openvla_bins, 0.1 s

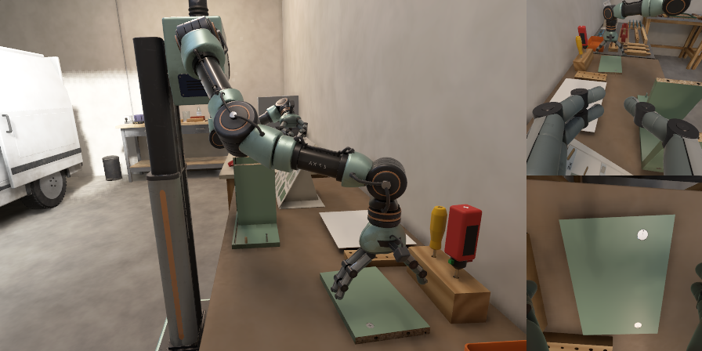R 240 231 629, 5 97 26, -99 8 -12, 126, tips 0 -93 134, 12 91 135, -12 91 135. L 126 -161 1174, 13 59 -80, -99 8 -10, 22, tips 0 20 145, 12 -18 147, -12 -19 147. Base. Camera 458, -4 -97 -25

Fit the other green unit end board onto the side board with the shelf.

126 130 138 128 128 128 255 128 128 128 128 128 128 128 128 128 128 128 128 128 128 128 45 128 128 128 128 128 128 128 128 128 128 128 128
